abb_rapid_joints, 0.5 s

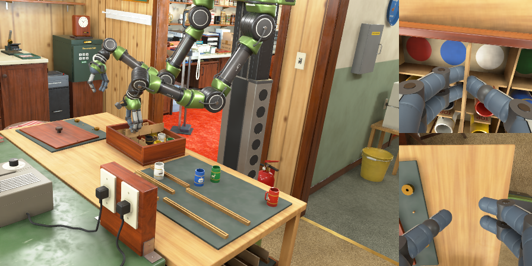R joints 30 19 104 27 -93 143, 555 -434 167, 0 0 -100, -96 -27 0, 30, tips 0 -24 146, 12 23 147, -12 23 147. L joints -13 24 88 32 -99 119, 586 56 110, -4 11 -99, 11 -99 -11, 0, tips 0 7 144, 12 -7 146, -12 -6 146. Torso joints 693. Base. Camera 1301 1477 675, -57 -75 -34, -81 58 9
T_ROB_R: MoveAbsJ [29.8,19.2,104.5,27.4,-92.7,143.4], vmax, fine, tool0;
T_ROB_R: g_MoveTo 29.9;
T_ROB_R: Set_thumb [0.0,-23.9,145.6];
T_ROB_R: Set_index [11.5,22.9,146.5];
T_ROB_R: Set_middle [-11.5,23.2,147.0];
T_ROB_L: MoveAbsJ [-13.3,23.8,88.3,32.2,-99.1,118.9], vmax, fine, tool0;
T_ROB_L: g_MoveTo 0.0;
T_ROB_L: Set_thumb [0.0,7.1,144.3];
T_ROB_L: Set_index [11.5,-6.8,145.8];
T_ROB_L: Set_middle [-11.5,-6.4,146.2];
Set_torso [693.3];
Set_base [0.0,0.0,0.0];

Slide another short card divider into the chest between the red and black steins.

T_ROB_R: MoveAbsJ [29.8,19.2,104.4,27.4,-92.6,143.4], vmax, fine, tool0;
T_ROB_R: g_MoveTo 29.8;
T_ROB_R: Set_thumb [0.0,-24.0,145.5];
T_ROB_R: Set_index [11.5,22.5,147.2];
T_ROB_R: Set_middle [-11.5,23.3,147.0];
T_ROB_L: MoveAbsJ [-13.3,22.8,85.0,31.9,-95.6,116.6], vmax, fine, tool0;
T_ROB_L: Set_thumb [0.0,-15.1,131.2];
T_ROB_L: Set_index [11.5,11.7,135.6];
T_ROB_L: Set_middle [-11.5,16.4,133.3];
Set_base [0.0,0.1,0.0];
